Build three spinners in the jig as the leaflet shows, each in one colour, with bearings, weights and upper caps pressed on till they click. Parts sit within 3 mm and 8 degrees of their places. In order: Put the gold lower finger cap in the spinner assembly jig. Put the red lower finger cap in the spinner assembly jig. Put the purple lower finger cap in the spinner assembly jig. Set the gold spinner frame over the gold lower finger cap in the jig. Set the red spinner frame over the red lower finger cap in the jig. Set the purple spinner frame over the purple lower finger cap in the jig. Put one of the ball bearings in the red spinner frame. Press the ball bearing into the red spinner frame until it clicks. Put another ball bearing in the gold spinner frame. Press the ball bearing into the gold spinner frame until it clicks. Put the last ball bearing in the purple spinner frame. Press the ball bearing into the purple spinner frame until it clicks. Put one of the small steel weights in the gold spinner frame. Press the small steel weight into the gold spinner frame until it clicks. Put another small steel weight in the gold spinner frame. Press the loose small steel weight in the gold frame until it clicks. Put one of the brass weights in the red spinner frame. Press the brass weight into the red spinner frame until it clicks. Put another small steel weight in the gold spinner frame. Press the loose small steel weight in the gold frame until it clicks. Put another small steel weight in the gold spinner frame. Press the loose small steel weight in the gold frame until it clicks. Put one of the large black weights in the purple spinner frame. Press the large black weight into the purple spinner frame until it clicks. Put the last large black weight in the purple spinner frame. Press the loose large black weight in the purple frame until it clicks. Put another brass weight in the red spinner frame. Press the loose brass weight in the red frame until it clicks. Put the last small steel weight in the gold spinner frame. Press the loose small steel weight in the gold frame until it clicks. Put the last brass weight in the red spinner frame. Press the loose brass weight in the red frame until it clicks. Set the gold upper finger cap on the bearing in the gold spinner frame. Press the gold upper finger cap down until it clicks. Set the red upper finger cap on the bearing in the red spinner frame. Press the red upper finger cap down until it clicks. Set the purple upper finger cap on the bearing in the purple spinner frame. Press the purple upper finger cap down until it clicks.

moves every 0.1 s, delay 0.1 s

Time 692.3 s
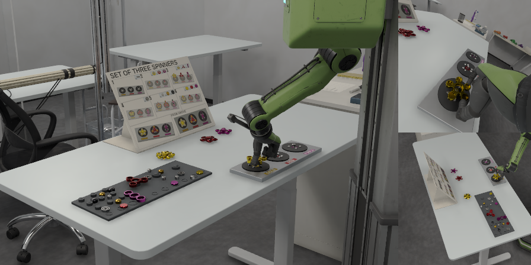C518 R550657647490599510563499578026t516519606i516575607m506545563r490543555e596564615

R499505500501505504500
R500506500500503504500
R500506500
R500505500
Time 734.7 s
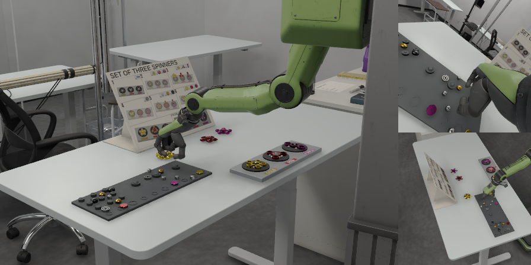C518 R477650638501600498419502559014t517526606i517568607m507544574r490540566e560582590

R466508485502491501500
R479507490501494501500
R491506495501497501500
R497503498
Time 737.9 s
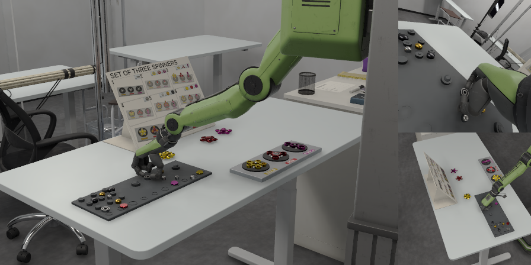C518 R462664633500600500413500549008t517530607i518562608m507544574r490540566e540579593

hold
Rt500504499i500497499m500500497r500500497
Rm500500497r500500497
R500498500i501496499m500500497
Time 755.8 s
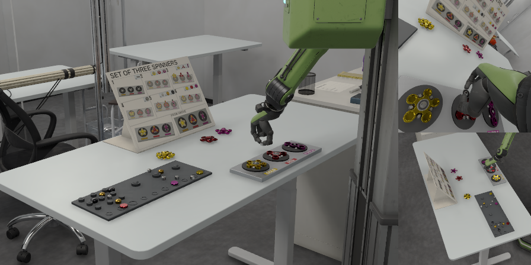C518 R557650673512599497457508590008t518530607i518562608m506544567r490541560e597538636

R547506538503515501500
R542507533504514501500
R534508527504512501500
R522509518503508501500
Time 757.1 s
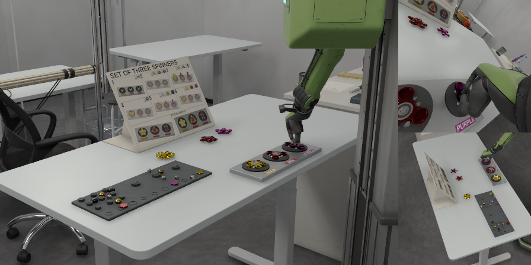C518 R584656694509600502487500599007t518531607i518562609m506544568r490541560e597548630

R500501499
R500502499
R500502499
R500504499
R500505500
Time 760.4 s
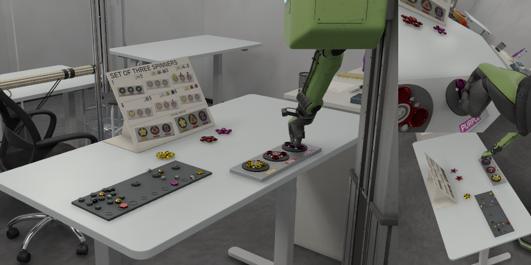C518 R585660694502600501492499600000t517536604i519555604m506543574r490540567e591556626

Ri498508506
Rt501498505i498509507
hold
Rt501494506i497514508
R498509500t501493506i497516508
R499505499499501499500t501492506i496518508
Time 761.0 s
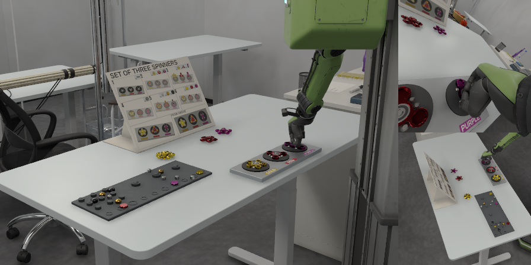C518 R585660694502600502492498600000t517536604i519555605m506543574r490540567e591556626

R500501499t501491506i496518507
R501497497t501492504
R501493496499501500500t502492503i500502500
R499489496t501500499i500506500r500500499
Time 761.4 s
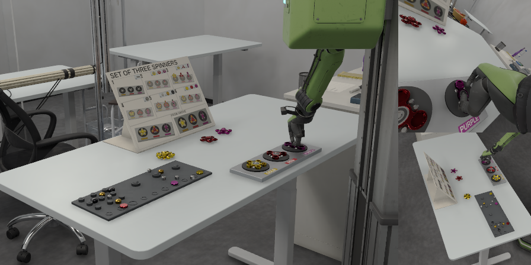C518 R585659695503600500492500600012t518531608i516573613m506544574r490540567e595552628

R492484493500502500500t501517490i501492497m500500498r500500497
R482481487501505501500t502529481i504479491m500500497
R469486476502510503500t499498500i500500496m500500501r500500501
R457491467505514505500i500500499m500500502r500500502
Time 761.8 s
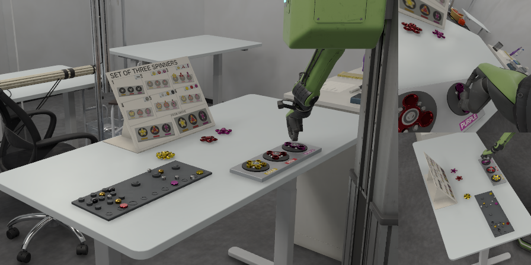C518 R581653692503600501497500600000t519543601i517565609m506544573r490540564e599543632

R452494463506516505500t498481508i499500500m500500501r500500501
R450496462507516505500t500501498i503483493m500500497r500500498
R451499463506518504500t500499500i500497499m499500500r500500501
R450500464505521502500t502513495i502491496m500500499r500500499
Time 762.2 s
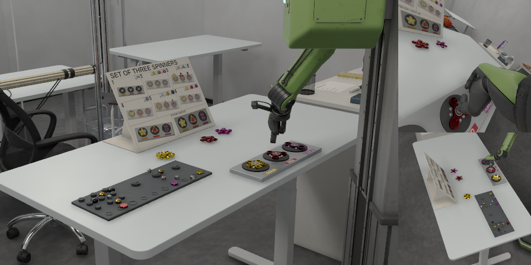C518 R561649677496599509520492598005t517532605i518560606m506543573r490540565e597544632

R450501464503524501500t500496502i499507504m500500502r500500501
R450502464501526500500i499505503
R450502464499527500500r500500501
R449502464497527500500
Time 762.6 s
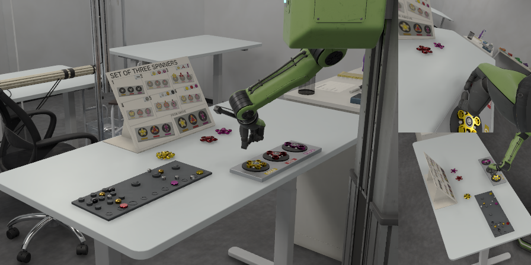C518 R539650662498599516553487584002t518534605i519560607m506543574r490540565e586564621

R449504465496526500500
R450505465496525501500
R450507465495523502500
R451509466495520501500
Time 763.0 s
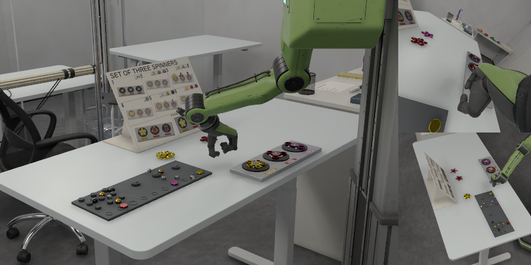C518 R516651646503599510582492557007t518531606i518563608m506543574r490540566e560577609

R457512470495516501500
R464514476496511502500
R477513485497506503500
R489511492498502502500
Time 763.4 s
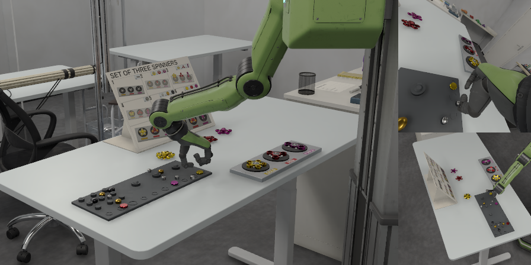C518 R498656633502600502593497536007t518531606i518563608m506543574r490540566e535578599

R497507497
hold
hold
hold
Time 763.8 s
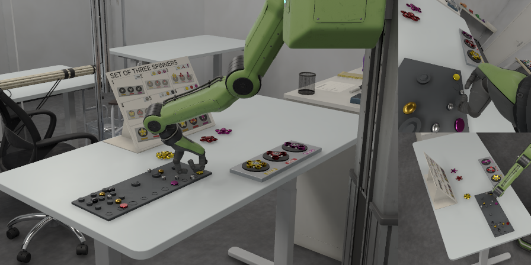C518 R495659631501600500594499534007t518531606i518563608m506543574r490540566e530577598

R500500500
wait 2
R502501501
R504502502
R504503502
R503504502
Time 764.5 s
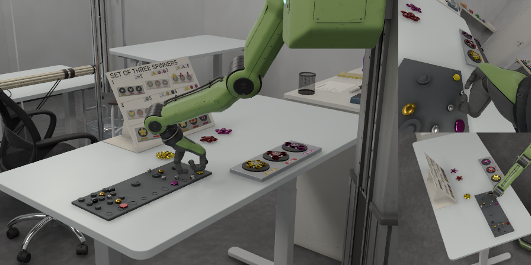C518 R495660631501600501594499534007t518531606i518563608m506543574r490540566e531577598

R502506501
R501508500500501500500t500504500i501496500
R500507499i501495500
Rt500504500i501495500
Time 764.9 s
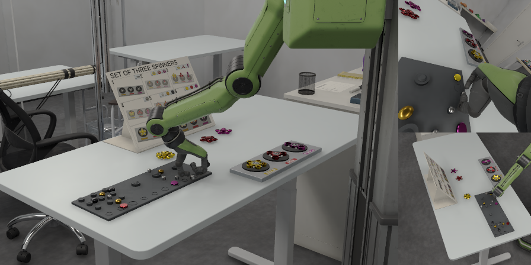C518 R496662632500600500594500534006t518532606i518562608m506543574r490540566e529576598

R500501500500500500500i500495500
Rt500498500i500499499
Rt500500499i500497498m500500499r500500499
Rt500502498m500500497r500500497
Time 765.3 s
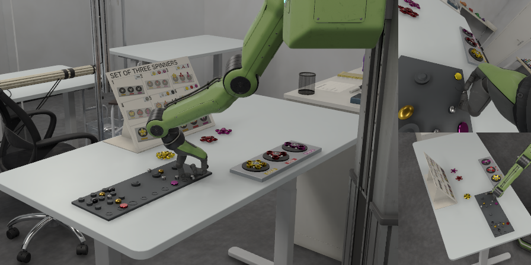C518 R496663632500600500594500533001t518534606i519558608m506543574r490540566e529576598

Ri500497499
Rt500503499m500500497r500500497
Rt501504498i501496498m500500497r500500497
R500497500t501505498i501494497m500500497
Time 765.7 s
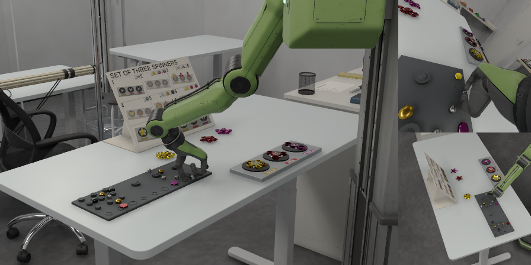C518 R496663632500600500594500533001t518534606i518558608m506543571r490540563e529576598

R500492500501499500500t500506497i501493497m500500497r500500497
R503484501501498499500t500507497m500500497r500501498
R509478503502496498500t500508496i501492496m500500497r500501498
R524479508503491499500t501509496i502491496r500501498
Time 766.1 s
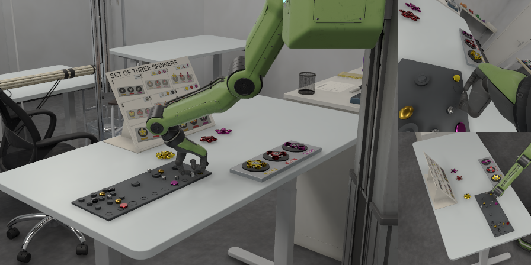C518 R497660632501600501594499535001t518534606i518557608m506544567r490540559e532577598

R539484512503485500500t501510495i502491495m500501498r500501498
R550489515503480500500i502490495m500501498
R554493517502477500500r500501499
R554496518502475500500
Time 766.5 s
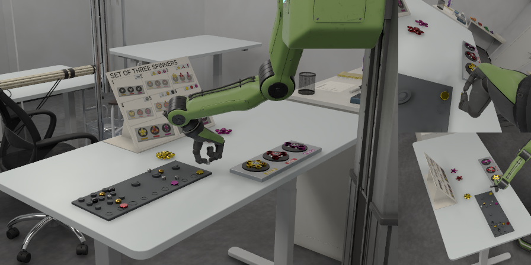C518 R512652637501600506585496553002t517534607i519557608m506544564r490542557e557580604

R554499518501474500500
R554502518500475500500
R552504517499477499500
R546507515497480498500
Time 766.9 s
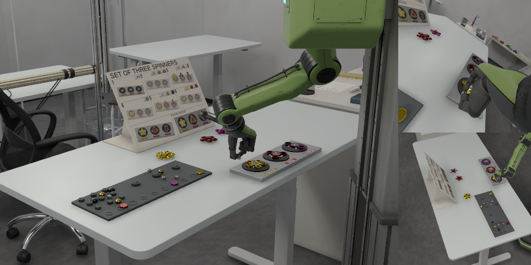C518 R535652645498600507559495581002t517534607i519557609m506545564r490543557e586570614

R537509512496484498500
R524509508497490498500
R512508504498495499500
R505505502
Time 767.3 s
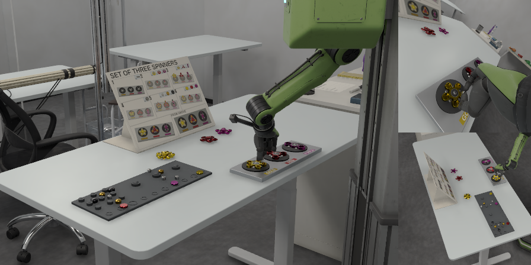C518 R552655650500600502537498593002t517534607i519557609m506545564r490543557e598559619

hold
hold
hold
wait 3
R499502500
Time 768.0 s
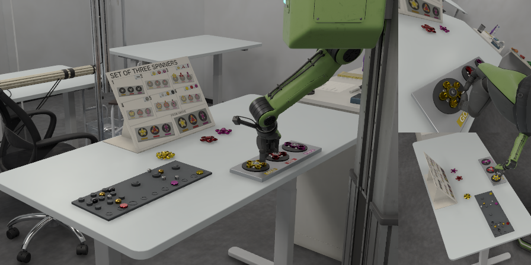C518 R553656650500600501536499593002t517534607i519557609m506545564r490543557e599559619

R499503501
R499503500500500500500
R500502500
R500502500
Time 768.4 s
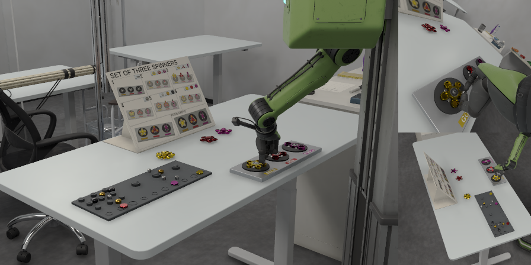C518 R553658650500600501536499593002t517534607i519557609m506545564r490543557e598560618

R500502500500501500500
hold
R500501500
R500503500
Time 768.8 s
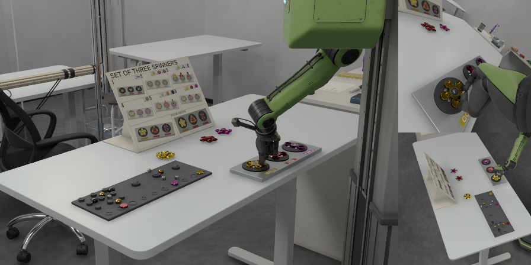C518 R553658651500600501537499593002t517534607i519557609m506545564r490543557e598560618

R500504499t501508496i501493496m500500499r500501499
R500502499500500500500t500503499i500497499r500500499
Rt500499500i500501500m500500501r500499500
Rt500498500i500502500m500500501r500499501
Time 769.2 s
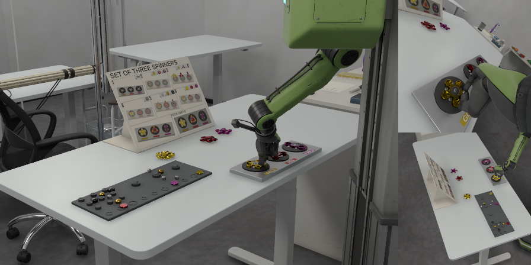C518 R553659650500600500537500593002t517534607i518557608m506545563r490543556e597561617

Rt500496500i500504500r500500501
Rt500498500
Ri499504500m500500502r500500502
Rt500501500m500499505r500499505
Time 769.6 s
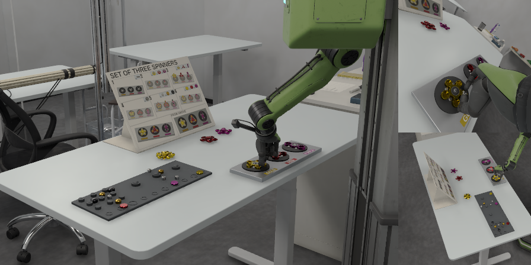C518 R553659650500600500537500593007t517531607i518560608m506545564r490542557e597561617

Rt500501500i500501500m500500506r500498506
Rt500501500m500500506r500499505
Rm500500505r500499504
Rm500499504
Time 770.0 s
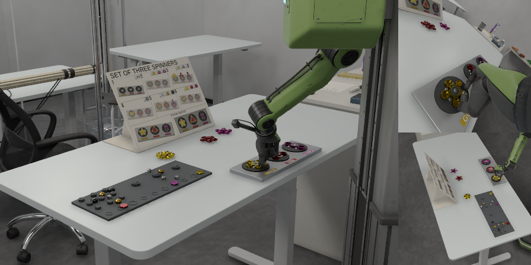C518 R553659650500600500537500593006t517532607i518562608m506544571r490541563e597561617

Rr500500502
Rm500500501r500500501
R500496500
R500493500501499500500t500504500i500495500
R500494499t500505500i500494500
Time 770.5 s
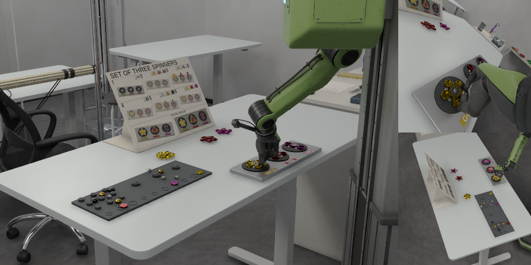C518 R553659650500600501537499593006t517532607i518562608m506543574r490540566e597561618

R501497499i500494500
R501499499i501494499
R500501499i501494499
R500503499t500501499
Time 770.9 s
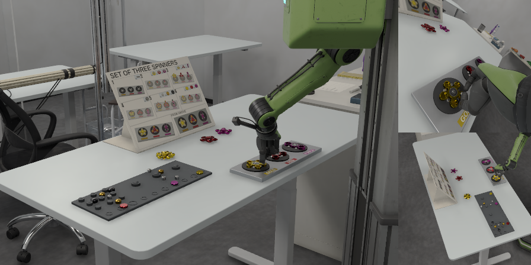C518 R553657650500600501536499593000t517537607i519555609m507543574r490540566e598559618

R500503499t500502500
R501505500500501500500t500504500
R501507502t500504500
R502508502499500499500t500504500
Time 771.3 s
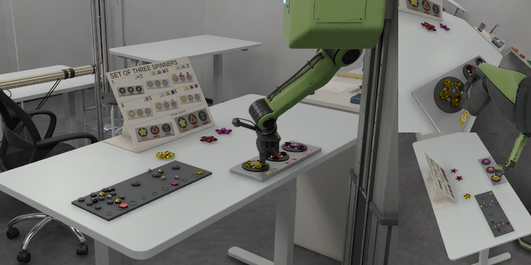C518 R553658650500600501537499593000t517538606i519551608m507543574r490540566e598560618

R502509503
R502509504
hold
Rt501502501
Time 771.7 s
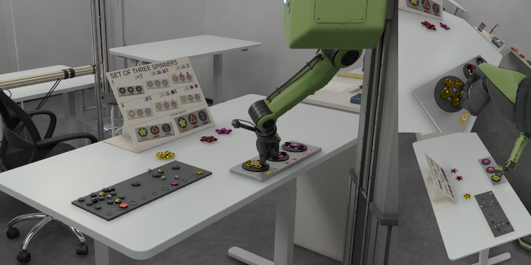C518 R553659650500600501537499593000t517539605i519552606m507543574r490540566e597561617

hold
R502507504
R501504503i499502502
R501502502500500500500t501497502i499506502
R501499501i499507502
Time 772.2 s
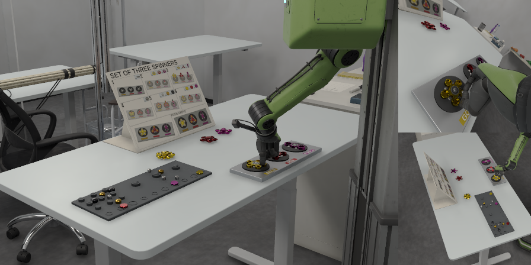C518 R553659650500600500537499593000t517539605i519552606m507543574r490540566e597561617

R500495500t501496502i499508502
R499490500501499500500t500496502i499504501
R498485499501497500500t499495500i499504500
R486481495500490500500t499495500i499503500
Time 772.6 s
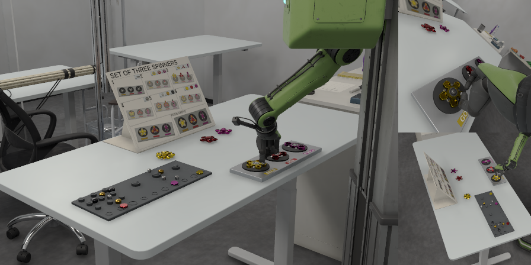C518 R553656650500600501535499593002t518535607i518560608m507543574r490540566e598559618

R472480492498482500500
R458486489495476499500
R447492486495471499500
R442496484495469500500
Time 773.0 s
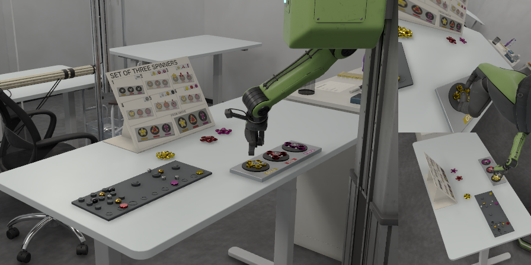C518 R539649646501600497507503600007t517531607i518563608m507543574r490540566e598556623

R444499483496469501500
R445502484498469501500
R445504484500469502500
R444507484501469503500
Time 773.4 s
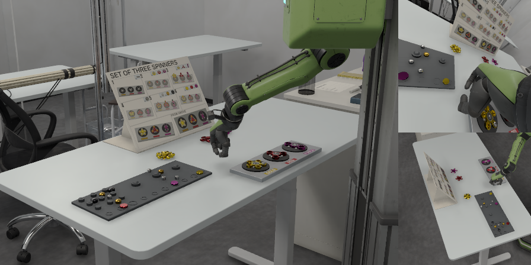C518 R514649639503600493461507592007t517531607i518563608m507543574r490540566e590563620

R444510483503470503500
R450515485504474503500
R460518488504479503500
R475517492503487502500
